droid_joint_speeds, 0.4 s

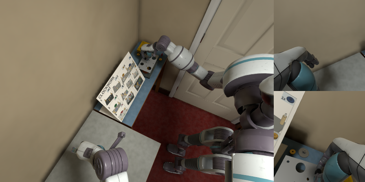R joints 9 29 22 111 22 -80 14, 557 -567 911, 2 -1 -100, 92 -40 2, 3, tips 22 40 153, 24 72 155, 9 54 81. L joints 81 66 -67 128 55 -80 61, 596 248 1149, 0 0 -100, -100 0 0, 119, tips 21 14 152, 30 -130 154, 6 -130 154. Torso joints 553. Base. Camera 403 280 1897, 12 -47 -88, -96 -28 2

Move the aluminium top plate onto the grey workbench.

[-0.05, 0.07, 0.13, 0.31, 0.15, -0.29, 0.03, 1.00, 0.000, 0.000, 0.000, 0.000, 0.000, 0.000, 0.000, 0.003, -0.003, 0.00, 0.00, 0.00, 0.00, 0.00, 0.00, 0.00, 0.00, 0.000, 0.000, 0.000, 0.000, 0.000, 0.000, 0.000, 0.000, 0.000, 0.000, 0.000, 0.000, 0.000]
